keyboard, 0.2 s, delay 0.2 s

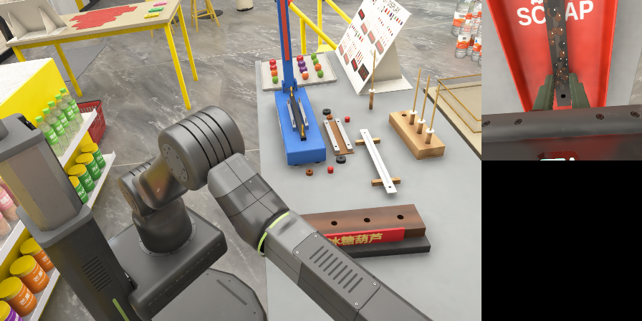R 70 641 142, -1 100 0, -2 0 -100, 21. Base. Camera 664, -9 60 79, 99 15 0

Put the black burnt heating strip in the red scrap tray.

> f1 z13
